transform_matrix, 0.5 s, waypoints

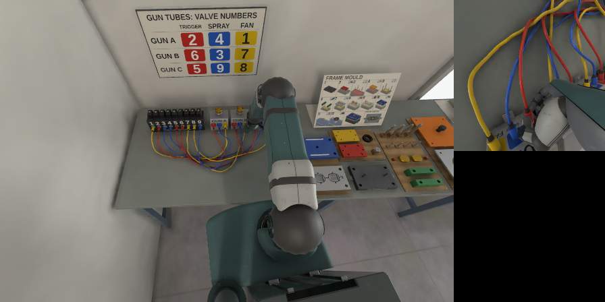R 671 -125 46, 48 -62 -63, 4 73 -69, 2, tips 18 33 106, 19 60 108, 6 41 68. Base. Head -10 59. Camera 6 158 949, 51 -9 -86, -17 -98 0
matrix: -0.878 0.042 0.477 0.671 -0.301 0.727 -0.617 -0.125 -0.373 -0.685 -0.626 0.046; gripper: 0.002; thumb: 0.018 0.033 0.106; index: 0.019 0.060 0.108; middle: 0.006 0.041 0.068
base: 0.000 0.000 0.000
head: -0.174 1.030

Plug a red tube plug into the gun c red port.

matrix: -0.764 -0.034 0.644 0.660 -0.510 0.642 -0.572 -0.125 -0.394 -0.766 -0.508 0.045; gripper: 0.007; thumb: 0.018 0.032 0.106; index: 0.017 0.064 0.108; middle: 0.007 0.045 0.077
base: 0.000 0.000 0.003
